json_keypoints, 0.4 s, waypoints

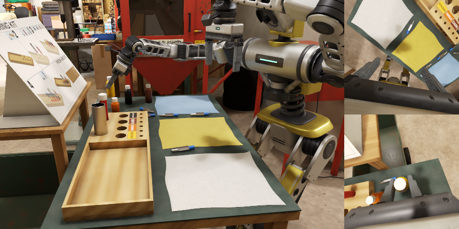R 516 -512 118, 51 -27 -82, -46 -89 1, 33. L 342 7 275, 0 0 -100, 0 -100 0, 110. Base. Camera 937 634 453, -51 -78 -37, -83 55 -1
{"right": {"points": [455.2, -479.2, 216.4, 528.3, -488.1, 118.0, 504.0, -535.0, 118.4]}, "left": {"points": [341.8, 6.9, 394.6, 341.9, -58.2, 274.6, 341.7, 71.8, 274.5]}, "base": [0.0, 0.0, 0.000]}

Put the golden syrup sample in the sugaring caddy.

{"right": {"points": [425.3, -379.8, 221.5, 491.5, -401.7, 123.3, 482.0, -420.8, 123.4]}, "left": {"points": [341.6, 7.0, 394.6, 341.8, -58.2, 274.7, 341.6, 71.8, 274.6]}, "base": [-0.2, 0.0, 0.000]}
